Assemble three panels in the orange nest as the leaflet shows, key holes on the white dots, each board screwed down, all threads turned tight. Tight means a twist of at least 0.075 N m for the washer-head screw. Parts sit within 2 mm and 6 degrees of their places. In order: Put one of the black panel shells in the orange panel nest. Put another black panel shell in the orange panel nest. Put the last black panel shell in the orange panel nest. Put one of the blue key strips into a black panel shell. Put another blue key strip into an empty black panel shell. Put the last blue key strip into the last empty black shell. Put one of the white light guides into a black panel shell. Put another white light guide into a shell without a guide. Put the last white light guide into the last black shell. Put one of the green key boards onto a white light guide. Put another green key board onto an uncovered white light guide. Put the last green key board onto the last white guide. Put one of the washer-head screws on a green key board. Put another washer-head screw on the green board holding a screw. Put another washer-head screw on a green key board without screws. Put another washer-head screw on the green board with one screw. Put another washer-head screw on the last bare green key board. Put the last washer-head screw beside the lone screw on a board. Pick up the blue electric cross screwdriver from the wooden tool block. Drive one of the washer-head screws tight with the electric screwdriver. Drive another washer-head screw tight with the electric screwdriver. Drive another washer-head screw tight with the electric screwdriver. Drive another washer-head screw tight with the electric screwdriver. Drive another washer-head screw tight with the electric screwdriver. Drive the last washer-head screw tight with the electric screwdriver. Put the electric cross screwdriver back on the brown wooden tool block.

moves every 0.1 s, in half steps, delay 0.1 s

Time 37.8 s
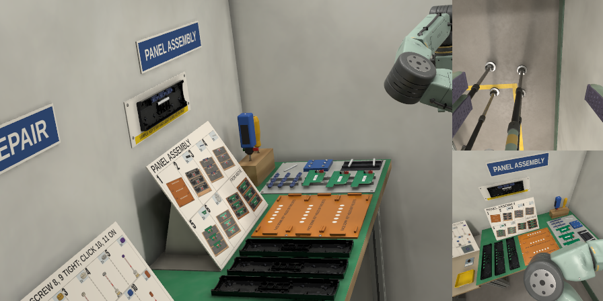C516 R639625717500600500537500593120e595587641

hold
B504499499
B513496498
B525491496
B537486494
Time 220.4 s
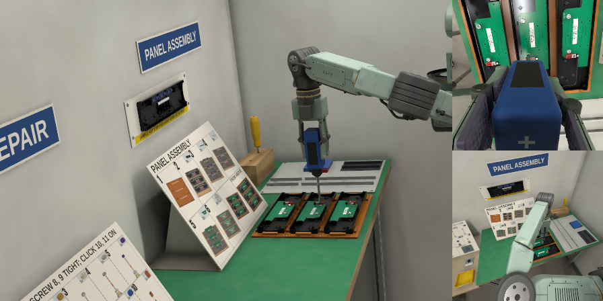C516 R541638692501600500409501541042e591593619

R499500502500496500500
R501500503500484500500
R501500503499476502500
R501500503500472500500
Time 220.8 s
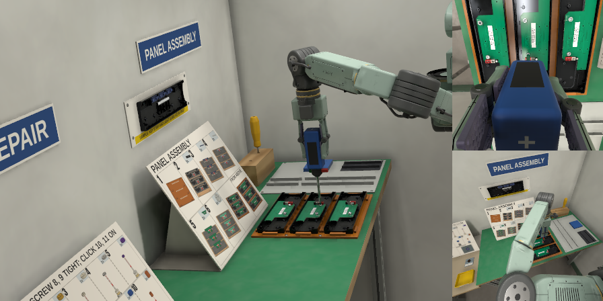C516 R541638692501600499406501533042e591592619

R499500502502476501500
R500500500
hold
R500500500500500500500
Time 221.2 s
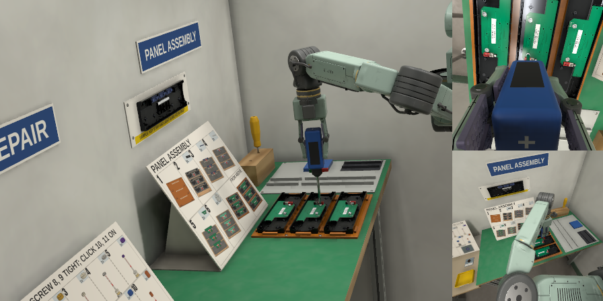C516 R541638692501600500402501520042e593590619

hold
R500488500
R500470500
R521460493500504500500
R561468481500512500500
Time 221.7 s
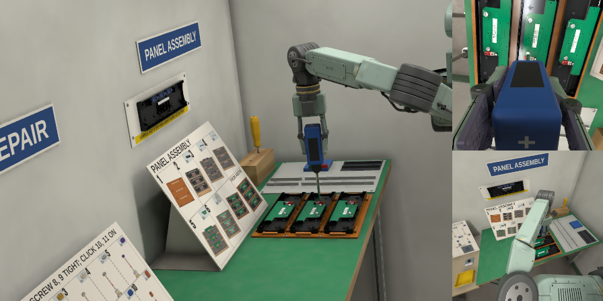C516 R541635692501600500402501521042e593589620

R585482473499516502500
R593492470497516501500
R574508476498514499500
R540524486
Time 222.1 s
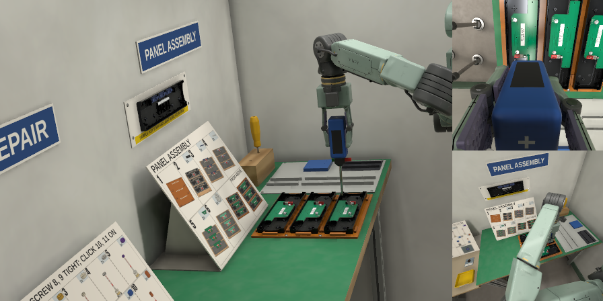C516 R560632686499600499405499532042e607591612

R516524495
R504512500
hold
R500498500500502500500
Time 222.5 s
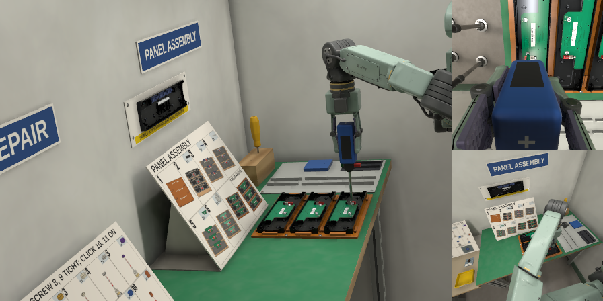C516 R562636686500600499406500533042e608593611

hold
hold
hold
R501504498500502500500
R501510498499504502500
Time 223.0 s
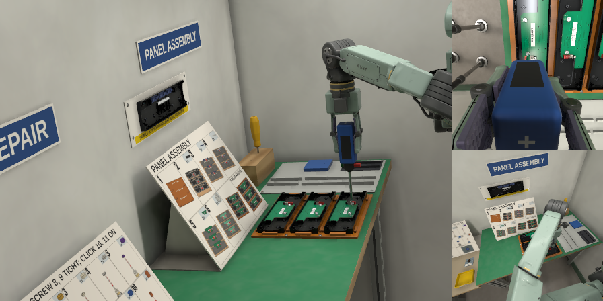C516 R562636686500600499406500535042e608594611

R501514498499504502500
R500514500
R500514500
R500514500500502500500
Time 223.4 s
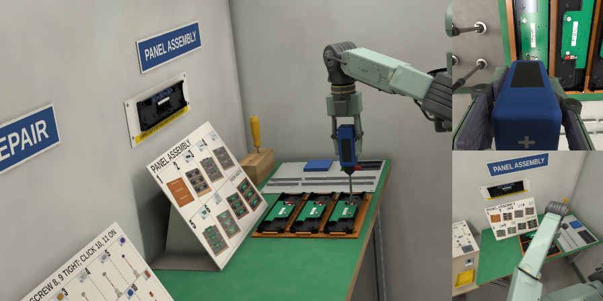C516 R562637685499600498407500536042e608595610

R500512500
hold
hold
R500512500500502500500
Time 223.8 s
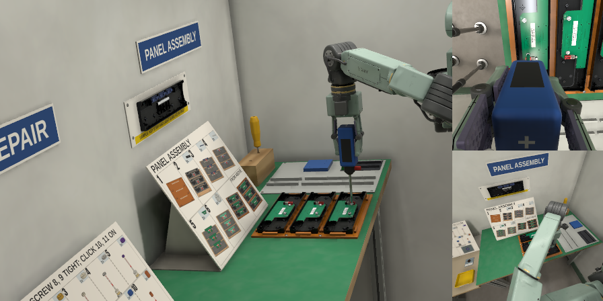C516 R562637685499600499407500537042e608595610

hold
hold
hold
R500512500500502500500
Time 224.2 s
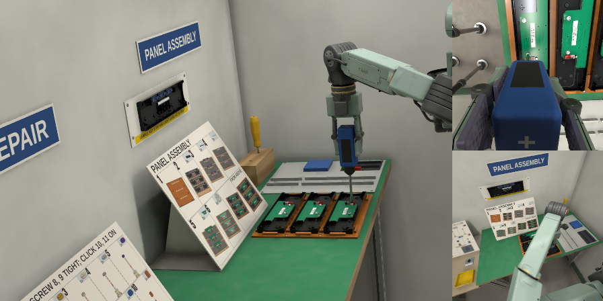C516 R562638685499600499407500538042e608596610

hold
hold
R497512501
R497512501500502500500
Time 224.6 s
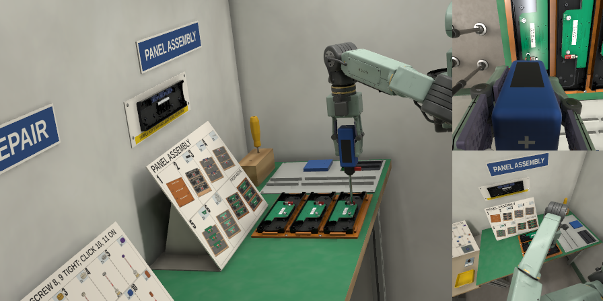C516 R562638685499600499408500538042e608596610

hold
R500512500500502500500
hold
R500512500500502500500
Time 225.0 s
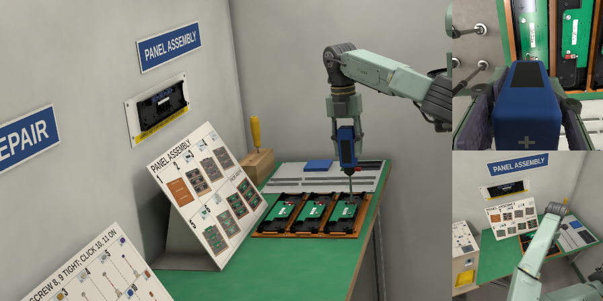C516 R562638685499600499408500539042e607596610

hold
hold
R500512500500502500500
hold
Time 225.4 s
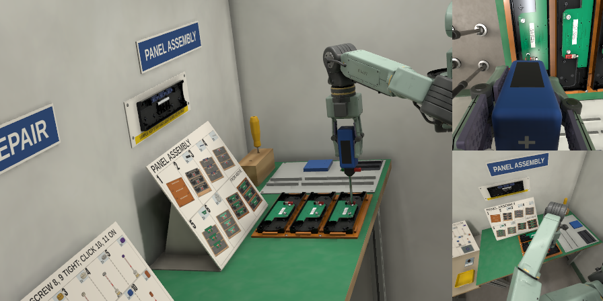C516 R562638685499600499408500540042e607596610

hold
R500512500500502500500
hold
hold
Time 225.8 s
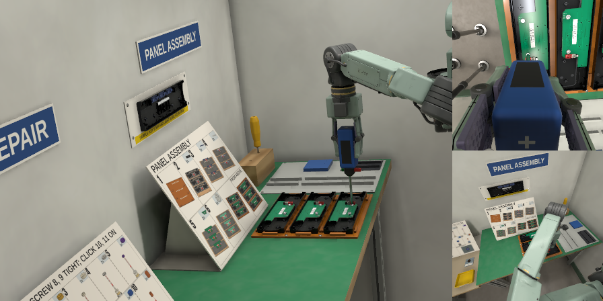C516 R562638685499600499409500540042e607597610

hold
hold
R500500500500500500500
hold
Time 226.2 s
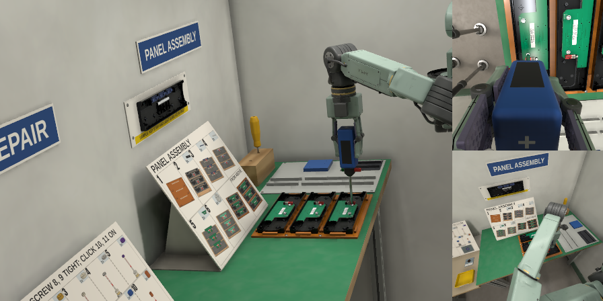C516 R562638685499600499408500538042e608596610

hold
hold
hold
R499500502500492500500
R499500502500478500500
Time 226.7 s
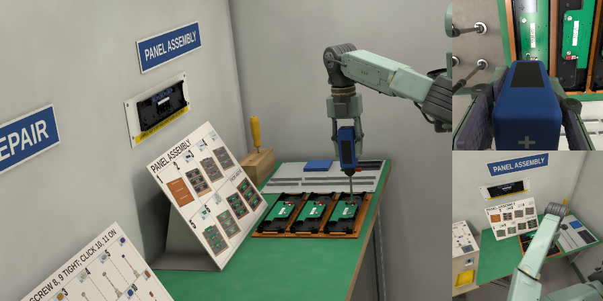C516 R562638685500600499407500537042e608596610

R499500502500470500500
R499500502500470500500
R501500503502480501500
hold
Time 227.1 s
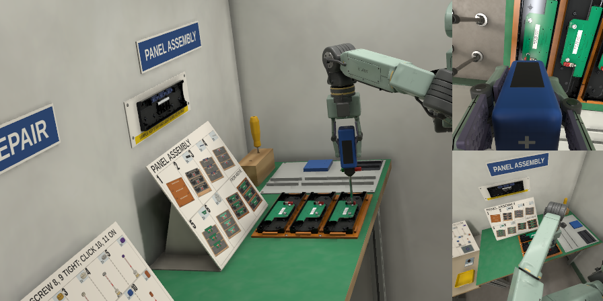C516 R562638685500600498401500517042e610592611

hold
hold
R500482500
R498466495500502500500
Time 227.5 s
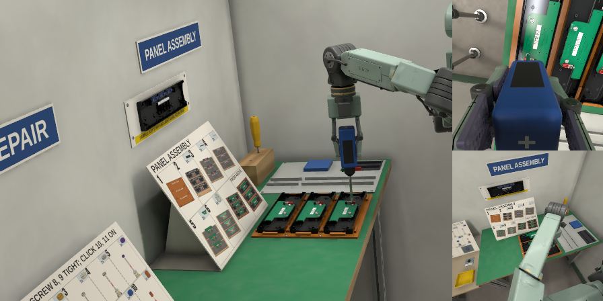C516 R562638686500600499401500515042e610592611

R491462469500510500500
R482472442500520500500e525518486
R478486427501524498500e544510484
R481500430499522497500e542504487
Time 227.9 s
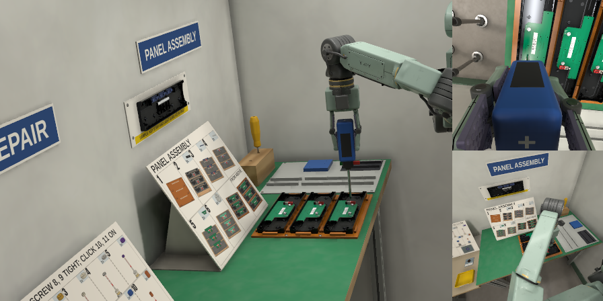C516 R560632677500600500403500525042e615594609

R485514453498514499500e525512490
R494524481499506502500e507516495
R498518495
hold
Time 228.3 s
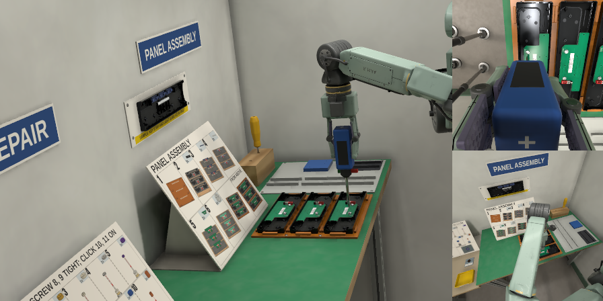C516 R557635669500600499406500534042e619597607

hold
hold
hold
R500502500500502500500
R502508501500504500500
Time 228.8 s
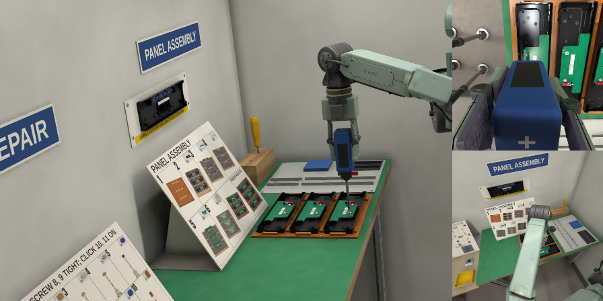C516 R557636669500600499406500534042e619597607

R502512501500504500500
R500512500500504500500
R500512500
R500514500
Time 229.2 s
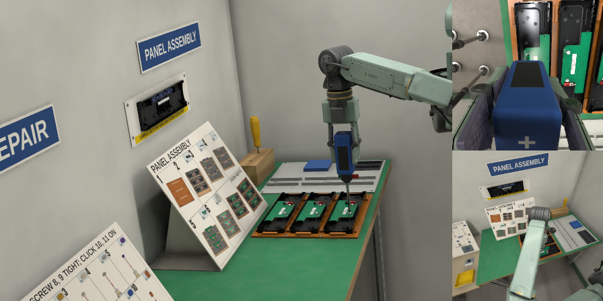C516 R558637669500600499407500537042e619598606

hold
R500512500500502500500
hold
hold
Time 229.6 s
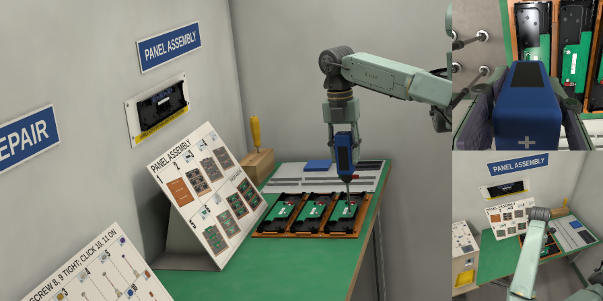C516 R558637669500600499407500537042e619598606

hold
R497512501500502500500
hold
hold
